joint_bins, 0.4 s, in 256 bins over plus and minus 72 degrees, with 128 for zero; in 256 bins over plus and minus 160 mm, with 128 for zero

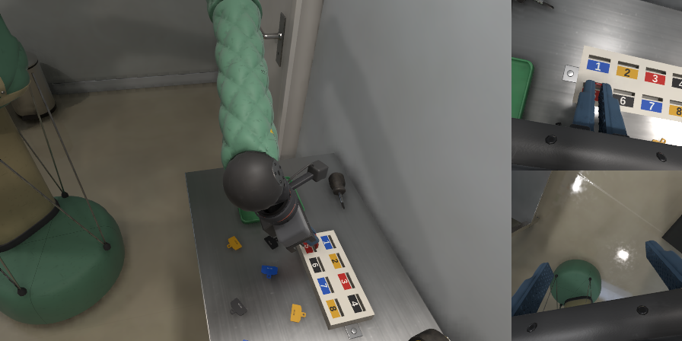R joints 77 57 -60 100 -94 110 -140, 784 -407 1088, 0 0 -100, 0 -100 0, 110. L joints 98 17 -115 73 69 -78 106, 1011 95 916, 40 40 -82, 70 -71 -1, 7. Torso joints 639. Camera 1093 -296 1450, -33 63 -70, 86 51 5

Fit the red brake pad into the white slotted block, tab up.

128 128 128 128 128 128 128 255 127 128 128 128 127 128 128 0 128
